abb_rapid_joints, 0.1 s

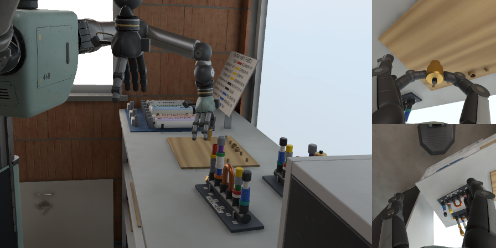R joints 141 25 -103 126 -68 43 104, 361 -65 361, 0 0 -100, 0 100 0, 126, tips 0 -75 145, 23 74 147, 0 74 147, -23 74 147. L joints 105 77 -118 93 -68 5 4, 494 510 97, 13 -8 -99, 21 98 -5, 27, tips 0 25 129, 23 -85 141, 0 -20 130, -23 -87 140. Torso joints 800. Base. Camera 711 -1074 573, -18 95 -27, 98 20 4
T_ROB_R: MoveAbsJ [141.4,25.2,-102.9,126.5,-68.4,42.7,104.3], vmax, fine, tool0;
T_ROB_R: g_MoveTo 126.1;
T_ROB_R: Set_thumb [0.0,-75.3,145.1];
T_ROB_R: Set_index [23.0,73.6,146.7];
T_ROB_R: Set_middle [0.0,73.6,146.7];
T_ROB_R: Set_ring [-23.0,73.6,146.7];
T_ROB_L: MoveAbsJ [105.3,77.0,-117.8,93.3,-68.2,4.8,4.2], vmax, fine, tool0;
T_ROB_L: g_MoveTo 27.3;
T_ROB_L: Set_thumb [0.0,24.9,128.7];
T_ROB_L: Set_index [23.0,-85.3,141.4];
T_ROB_L: Set_middle [0.0,-20.1,129.9];
T_ROB_L: Set_ring [-23.0,-87.2,139.9];
Set_torso [800.2];
Set_base [0.0,0.0,0.0];

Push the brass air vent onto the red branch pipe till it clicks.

T_ROB_R: MoveAbsJ [141.4,25.2,-103.0,126.4,-68.4,42.6,104.2], vmax, fine, tool0;
T_ROB_L: MoveAbsJ [108.2,74.8,-114.8,96.9,-73.7,6.0,4.4], vmax, fine, tool0;
T_ROB_L: g_MoveTo 12.5;
T_ROB_L: Set_thumb [0.0,13.2,123.5];
T_ROB_L: Set_index [23.0,-78.3,144.4];
T_ROB_L: Set_middle [0.0,-2.7,121.5];
T_ROB_L: Set_ring [-23.0,-81.2,142.9];
Set_base [-0.1,-0.1,0.0];
